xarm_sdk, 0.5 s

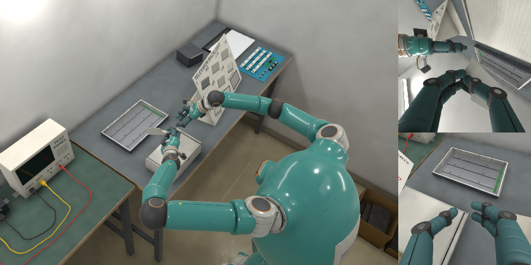R 654 -12 133, 51 38 -77, 59 -81 0, 23, tips 0 -21 145, 12 20 146, -12 20 146. L 589 112 202, 70 -63 -34, 26 67 -69, 0, tips 0 5 144, 12 -5 146, -12 -5 146. Base. Camera -120 807 1386, 40 -51 -76, -71 -70 9
right.set_servo_cartesian([653.8, -11.6, 133.4, 179.8, -39.5, 36.5])
right.set_gripper_position(158)
right.move_thumb(0.0, -20.9, 145.5)
right.move_index(11.5, 19.6, 146.2)
right.move_middle(-11.5, 19.6, 146.3)
left.set_servo_cartesian([588.5, 112.1, 201.6, -116.4, 39.3, -149.4])
left.set_gripper_position(0)
left.move_thumb(0.0, 4.9, 144.4)
left.move_index(11.5, -5.4, 145.8)
left.move_middle(-11.5, -5.1, 146.3)
base.move(0.0, 0.0, 0.0)

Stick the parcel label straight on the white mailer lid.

right.set_servo_cartesian([653.7, -11.6, 133.4, 179.8, -39.5, 36.5])
right.set_gripper_position(162)
right.move_thumb(0.0, -21.2, 145.5)
right.move_index(11.5, 20.0, 146.3)
right.move_middle(-11.5, 19.9, 146.4)
left.set_servo_cartesian([589.6, 111.2, 202.2, -115.5, 38.4, -148.6])
left.move_thumb(0.0, 3.9, 144.1)
left.move_index(11.5, -3.9, 145.4)
left.move_middle(-11.5, -4.2, 146.0)
base.move(0.1, -0.1, 0.0)
